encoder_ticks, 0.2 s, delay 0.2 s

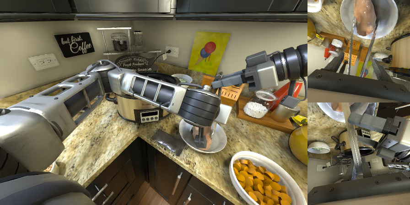R joints -61 144 66 96 153 -37 -50, 482 10 272, 12 82 -56, -99 15 1, 18. L joints 86 24 -87 124 32 -91 92, 466 7 178, 80 -16 -58, 14 99 -7, 84. Torso joints 465. Base. Head 28 38. Camera 116 40 436, 70 37 -62, 47 -88 0
1357,3691,2801,3140,3788,1626,1478,18,3021,2325,1057,3464,2417,1012,3094,84,465,0,0,2048,2366,2481

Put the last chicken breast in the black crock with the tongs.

1357,3691,2801,3140,3789,1625,1479,13,3006,2323,1046,3428,2395,1047,3082,84,465,0,0,2048,2366,2481
